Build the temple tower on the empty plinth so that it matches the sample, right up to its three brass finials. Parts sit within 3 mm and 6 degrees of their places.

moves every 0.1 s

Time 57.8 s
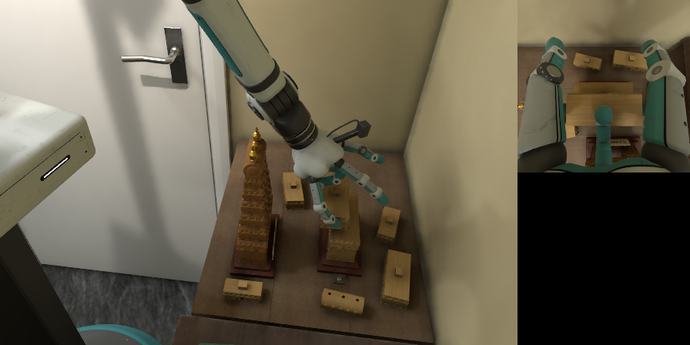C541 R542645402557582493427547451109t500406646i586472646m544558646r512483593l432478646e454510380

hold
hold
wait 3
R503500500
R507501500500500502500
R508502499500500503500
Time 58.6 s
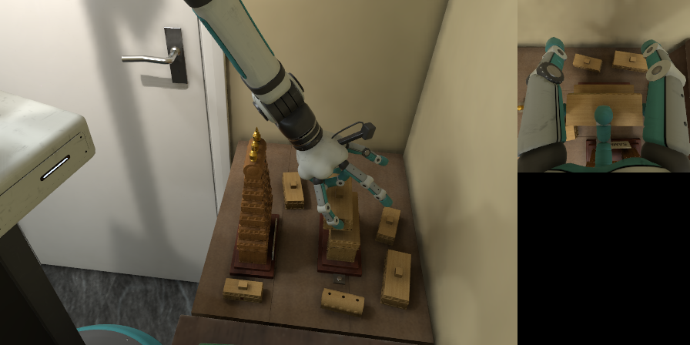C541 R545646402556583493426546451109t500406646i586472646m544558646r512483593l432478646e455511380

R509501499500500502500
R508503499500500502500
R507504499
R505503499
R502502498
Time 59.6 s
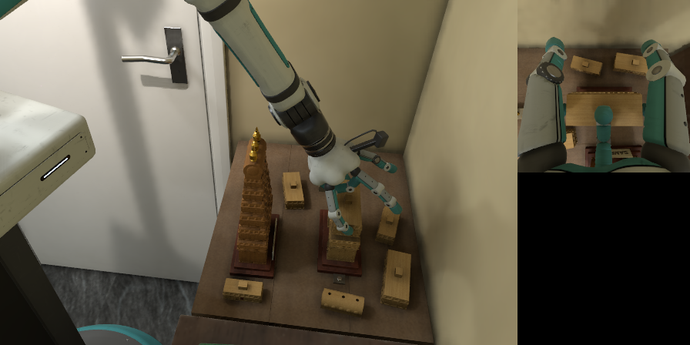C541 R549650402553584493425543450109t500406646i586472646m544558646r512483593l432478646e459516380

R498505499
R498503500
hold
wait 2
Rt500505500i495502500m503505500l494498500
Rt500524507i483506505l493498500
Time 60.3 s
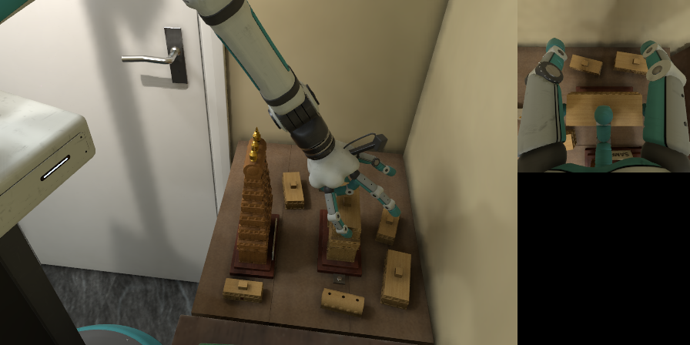C541 R549652402553584493425544450108t500409646i583473647m545560646r512483593l431477647e459517380

Rt500532508i483506505m503505500l493498500
Rt500533505i482506504m504504500l493498500
Rt500524501i482506503m503504500l495498500
Rt500516498i482506501m502504500l495499500
Rt500514496i482506500m501503500
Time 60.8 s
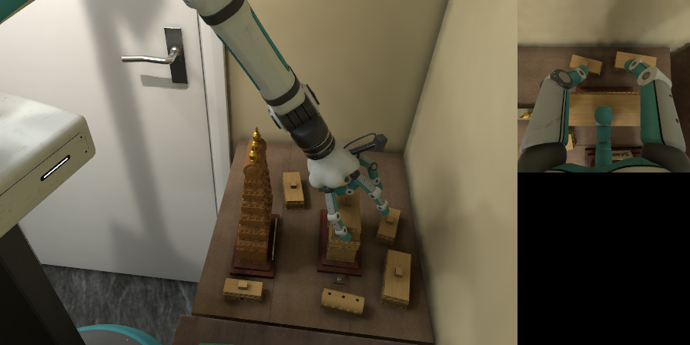C541 R549652402553584493425543450086t500450652i556482652m549566646r512483593l421474646e459517380

Rt500512495i485505499
Rt500511495i488504498
Rt500507497i491503498
Ri493502497
Ri494502497
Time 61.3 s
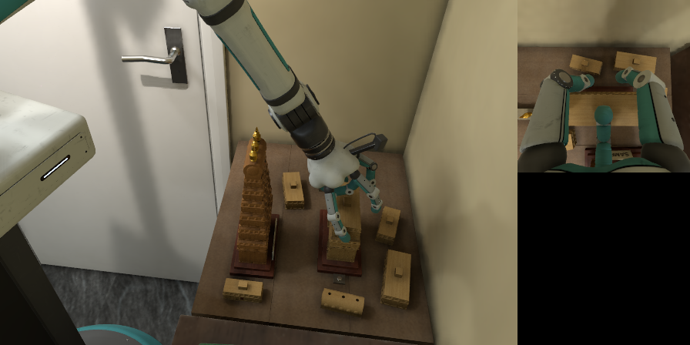C541 R549652402553584493425543450078t500463647i540487649m550568646r512483593l420474646e459517380

Ri494502497
R499496499
R499492499
R498482498
R499474495
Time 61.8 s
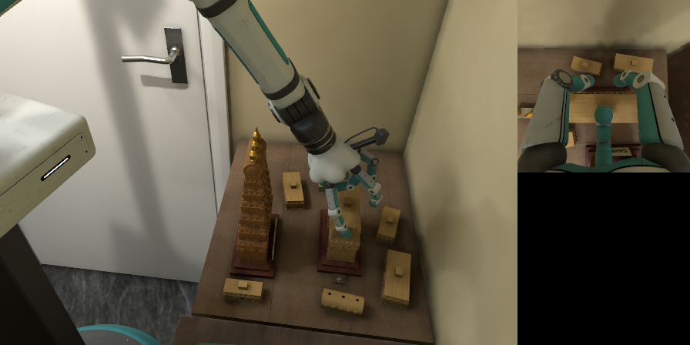C541 R549647401554584493425544450078t500463647i535489647m550568646r512483593l420474646e458515379

R504472481500499500500
R509478466500499499500
R517496458500499499500
R524514458500499499500
R526529464500498498500
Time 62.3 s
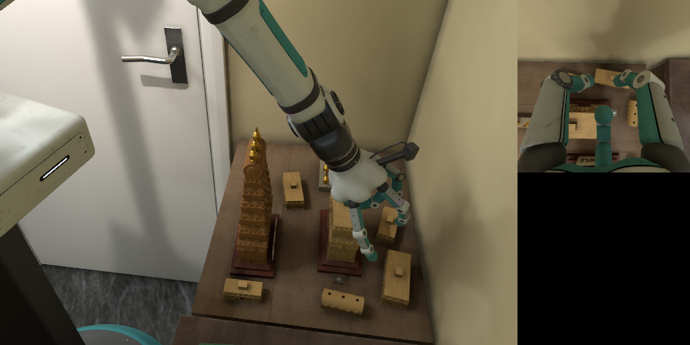C541 R558645383555584494426544449078t500463647i535489647m550568646r512483593l420474646e460512370

R524533473
R517531483
R511524491500499499500
R506514497
R502505499500500499500
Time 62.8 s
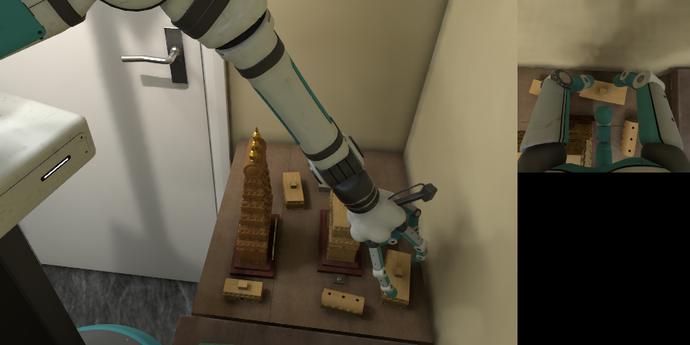C541 R566658377556583495428545447078t500463647i535489647m550568646r512483593l420474646e469525366

R499501500
hold
hold
hold
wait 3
R503506499
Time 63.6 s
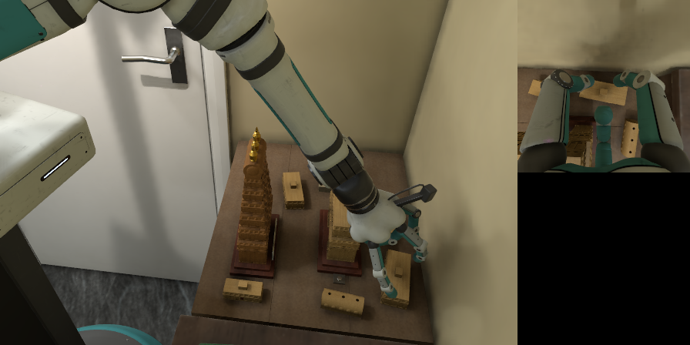C541 R566659377556583495428546448078t500463647i535489647m550568646r512483593l420474646e469526366

R507514498
R510523498
R513527498
R511526498
R508520499
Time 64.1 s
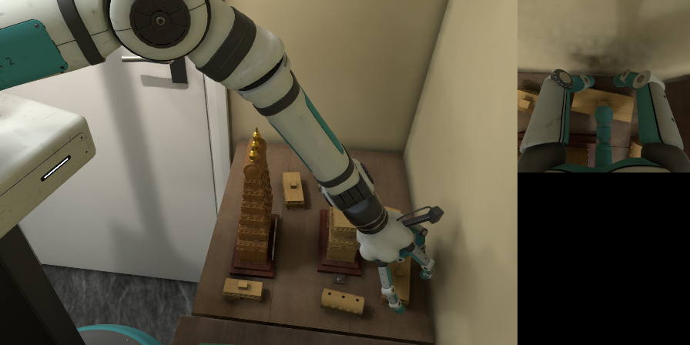C541 R572672376556583495428545448078t500463647i535489647m550568646r512483593l420474646e474539366

R504512500
R501507500
hold
hold
hold
Rm492490502l512504502
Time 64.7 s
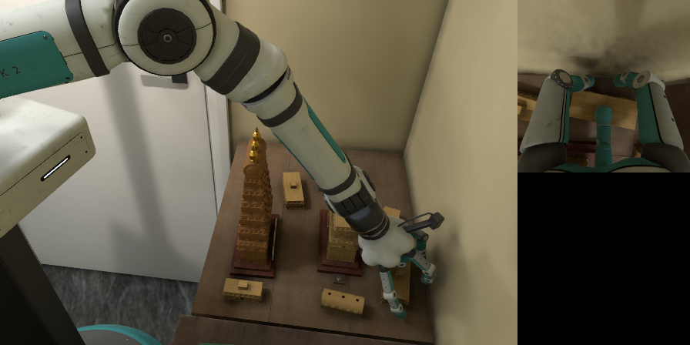C541 R573675376556583495428545448078t500463647i535489647m550568646r512483593l420474646e475543366

hold
R498499499m492491502l511503502
Rm494493500l508502500
Rm496494500l507502500
Rm496495499l506502499
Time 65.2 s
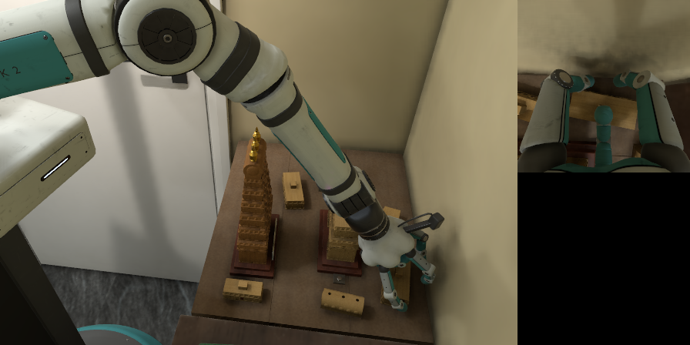C541 R573675376556583495428545448068t500463647i535489647m540555648r512483593l435479648e475543366

Rm496494499l506502499
Rm496494499
Rm495492499l508503499
Rm493491499l509504499
Rm490490500
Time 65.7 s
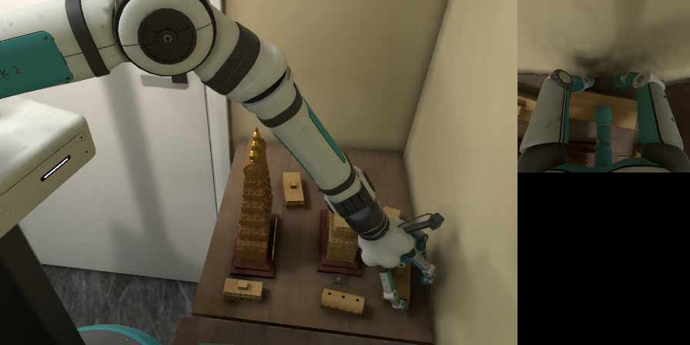C541 R573675376556583495428545448066t500463647i535489647m540552647r512483593l436478646e475543366

Rm487489499
Rm485489499
R499496500
R499492500
R498482501500500499500
